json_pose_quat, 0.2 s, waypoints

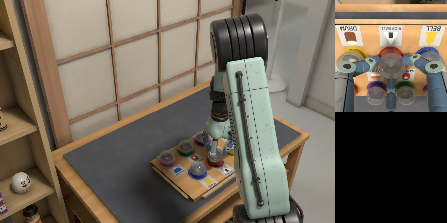R -297 -364 70, 0 0 -100, 86 -50 0, 45, tips 0 -31 146, 27 15 146, -26 15 146. Base. Camera 386 196 861, -52 -62 -58, -76 64 0
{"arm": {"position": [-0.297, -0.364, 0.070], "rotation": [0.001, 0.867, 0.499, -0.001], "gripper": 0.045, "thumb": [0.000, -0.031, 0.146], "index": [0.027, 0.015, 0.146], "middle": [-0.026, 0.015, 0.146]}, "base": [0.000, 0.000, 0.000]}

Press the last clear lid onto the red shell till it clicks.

{"arm": {"rotation": [-0.004, 0.866, 0.500, -0.001], "gripper": 0.029, "thumb": [0.000, -0.023, 0.143], "index": [0.016, 0.010, 0.142], "middle": [-0.015, 0.008, 0.142]}, "base": [-0.001, 0.000, 0.000]}
